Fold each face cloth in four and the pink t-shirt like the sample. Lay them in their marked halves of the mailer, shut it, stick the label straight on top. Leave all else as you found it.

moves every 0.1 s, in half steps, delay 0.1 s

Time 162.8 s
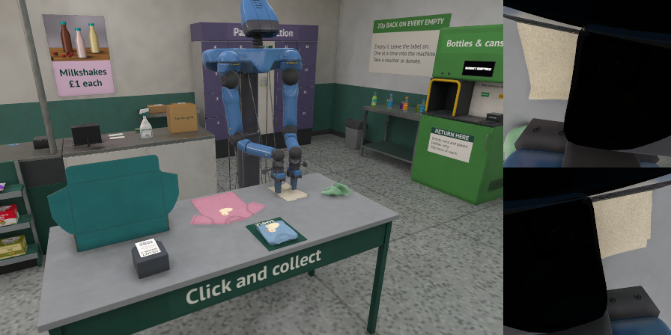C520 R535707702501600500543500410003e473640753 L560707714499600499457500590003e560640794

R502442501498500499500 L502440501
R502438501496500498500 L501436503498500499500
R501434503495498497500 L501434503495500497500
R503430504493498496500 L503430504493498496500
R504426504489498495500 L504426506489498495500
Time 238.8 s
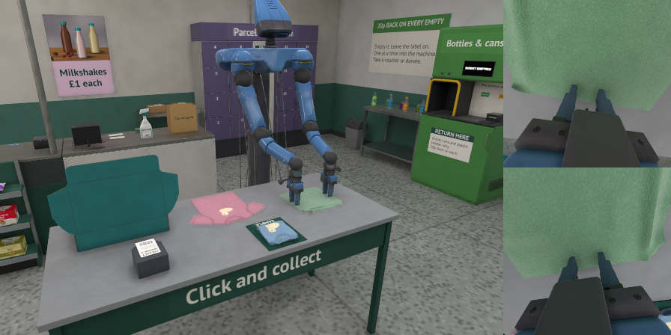C520 R556712670500600500547500412041e511629731 L609712697500600500453500589038e591629771

hold
R500502500500500500492 L500502500500500500495
hold
hold
hold
hold
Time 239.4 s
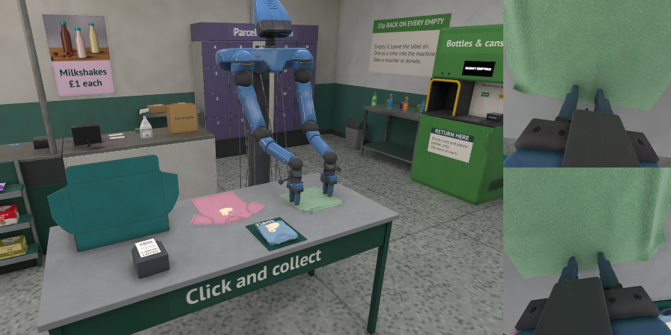C520 R556712670500600499547500412033e511629731 L609712697500600500453500589033e591629771

hold
R500502500500500500494 L500502500500500500494
hold
hold
hold
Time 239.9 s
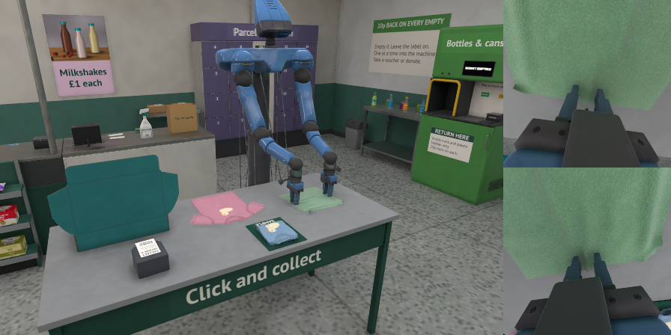C520 R556712670500600499547500412027e511629731 L609712697500600500453500588029e591629771

hold
hold
R500504500501500498494 L500502500500500500494
hold
hold
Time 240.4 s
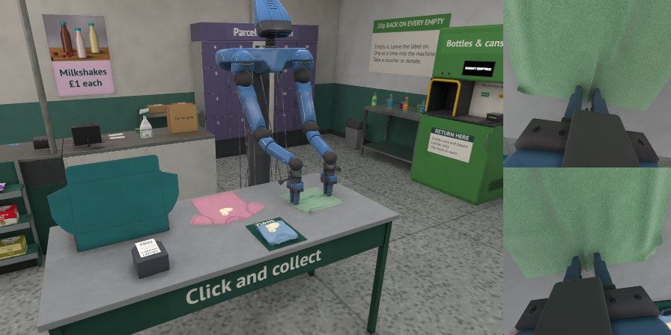C520 R556712670500600500547499412027e511629731 L609712697500600500453500588021e591629771

hold
hold
hold
R500504500500500500494 L500502500500500500493
hold
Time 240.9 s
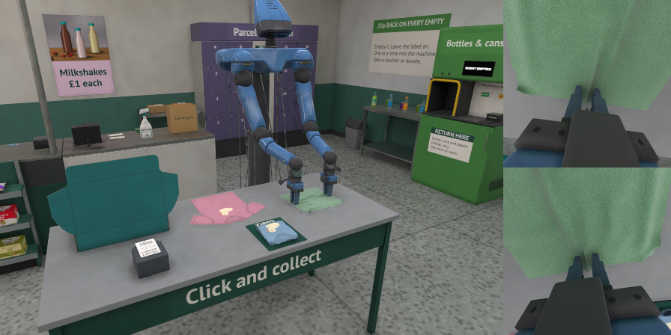C520 R556712670500600500547499412015e511629731 L609712697500600500453500588021e591629771

hold
L500502500500500500504
hold
hold
R499504502500500500493 L500502500502500501493
hold
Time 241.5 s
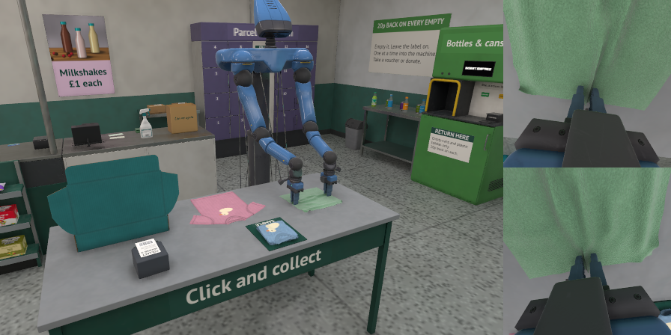C520 R556712670500600499547499412015e511629731 L609712697500600500453500588015e591629771

hold
hold
hold
hold
R500504500502500501495 L500502500500500500495
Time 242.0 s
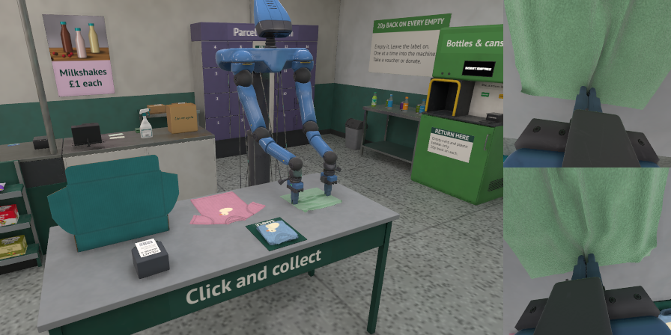C520 R556712670500600499547499412006e511629731 L609712697500600500453500588005e591629771

hold
hold
hold
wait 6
R497486501 L500486500
R497468501 L500466500
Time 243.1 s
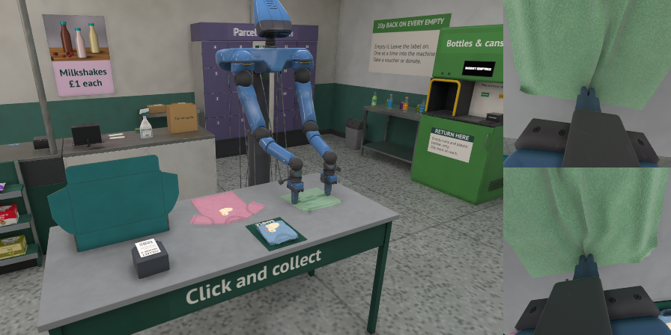C520 R556711670500600500547500412002e511629731 L609711697500600500453500588002e591629771

R499450502498502499500 L500448500498502499500
R497440505 L499440502
R495438506498502499500 L496440503498502499500
R495442506496502498500 L496442503496502498500
R495446506496504498500 L497446501496504498500
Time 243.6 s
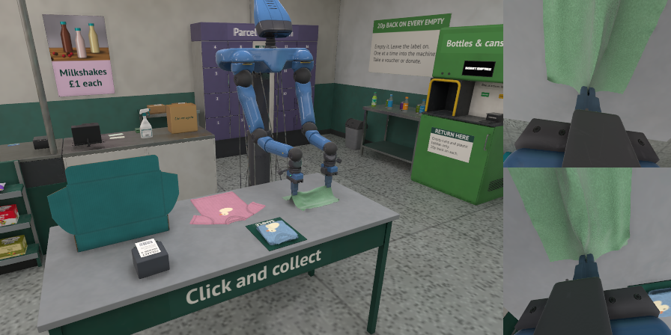C520 R555696671501600497545497411002e507632736 L608696697501600498455503589002e589632776

R493450510498504499500 L498448499498504499500
R488450516496508498500 L496450500496508498500
R483448525495514497500 L494448499495516497500
R477448538494522495500 L492448498494522495500
R471452546494526495500 L489452495494526495500
